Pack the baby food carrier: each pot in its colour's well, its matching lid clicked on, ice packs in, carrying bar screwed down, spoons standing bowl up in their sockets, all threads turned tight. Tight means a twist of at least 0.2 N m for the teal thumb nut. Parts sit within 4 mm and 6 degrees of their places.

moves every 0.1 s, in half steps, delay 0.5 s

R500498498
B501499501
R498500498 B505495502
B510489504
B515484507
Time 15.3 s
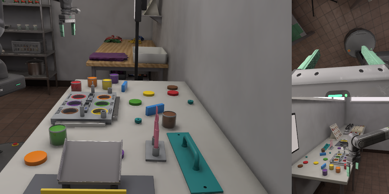C518 R374539663500600500469500405110e294449627

B519479509
B523474511
B527470513
B532466515
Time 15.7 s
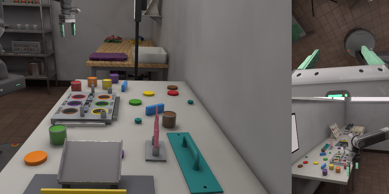C518 R374539661500600500470500405110e296449624

B535462517
B538459518
B541456519
B544453521
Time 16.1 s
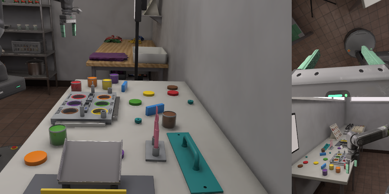C518 R379539651500600500473500404110e301449612

B546451522
B547450522
B548449523
B549448523
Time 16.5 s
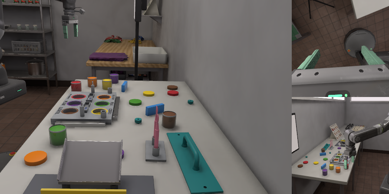C518 R387539636500600500478500402110e312449592

B549447523
B548448523
B547450522
B546451521
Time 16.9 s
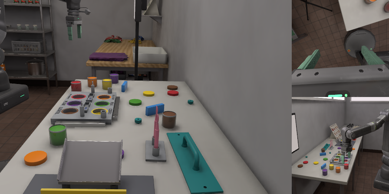C518 R399539617500600500485500401110e327449569

B544453521
B542455520
B539458518
B535462517
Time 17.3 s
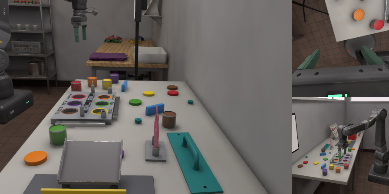C518 R412539599500600500492500400110e344449545

B532466516
B528470514
B524474511
B519478509
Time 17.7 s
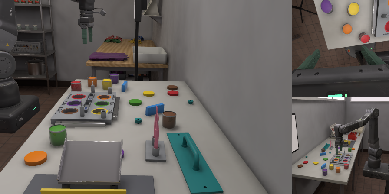C518 R425539584500600500498500400110e360449526

B515483507
B511488505
B506494503
hold
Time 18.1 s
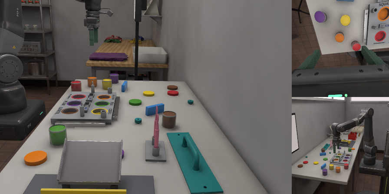C518 R434539574500600500502500400110e372449513

hold
hold
hold
hold
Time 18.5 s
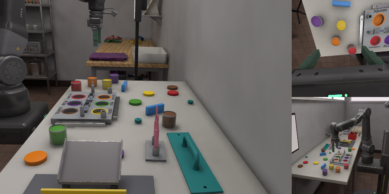C518 R438539570500600500504500400110e377449508

R505502497500500500468
R511512496
R519546495
R523580495
R527596494
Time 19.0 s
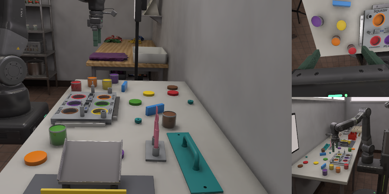C518 R438539570500600500504500400110e376449509

R527596494
R527596494
R525594494
R521582495
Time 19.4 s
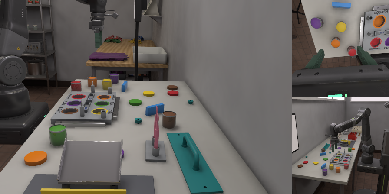C518 R441546570500600500504500400078e380451513

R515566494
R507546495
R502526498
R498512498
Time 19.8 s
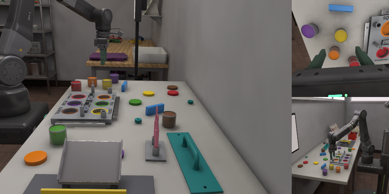C518 R447568569500600500504500400078e390456523

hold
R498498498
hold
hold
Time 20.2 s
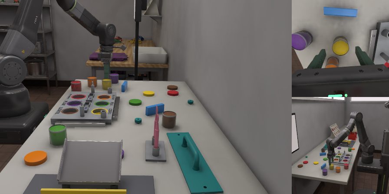C518 R450581568500600500504500400078e396460528

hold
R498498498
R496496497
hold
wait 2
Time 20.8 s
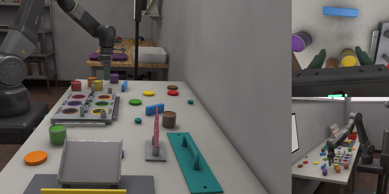C518 R450582568500600500504500400078e396460528

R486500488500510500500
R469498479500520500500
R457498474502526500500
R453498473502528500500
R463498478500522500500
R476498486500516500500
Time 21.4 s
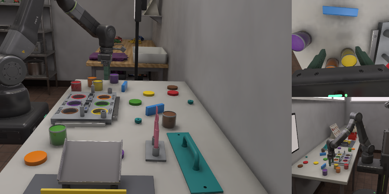C518 R449582568500600500503500400078e395459528

R487500492
hold
hold
hold
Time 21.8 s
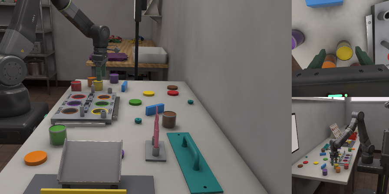C518 R441582563500600500484500401078e390456523

R500518498
R500536498
R502536498
R500526498
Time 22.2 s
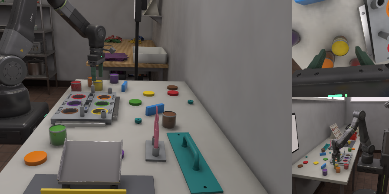C518 R438582562500600500479500402078e389455523

R498514498
R498504498500500498500
hold
R498498498500500500471
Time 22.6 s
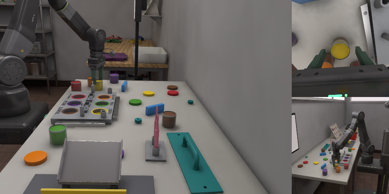C518 R439588562500600500479500402078e392458526

hold
hold
hold
hold
